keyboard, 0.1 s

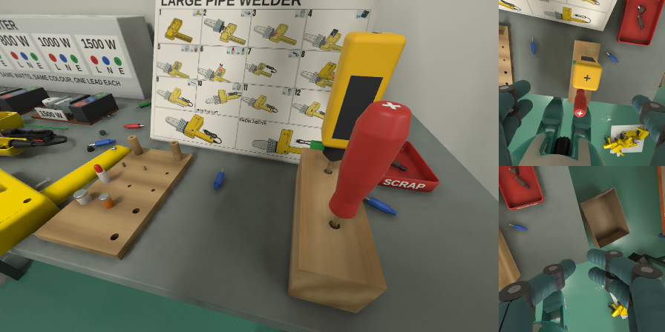R 323 -33 89, 19 98 5, 90 -15 -42, 12, tips 0 -16 145, 12 14 146, -12 14 147. L 100 -44 195, 0 100 0, 99 0 -14, 110, tips 0 64 146, 12 -63 147, -12 -63 147. Base. Head 14 40. Camera 244, 0 64 77, 100 0 0

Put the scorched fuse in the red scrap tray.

B 0 14 0.0
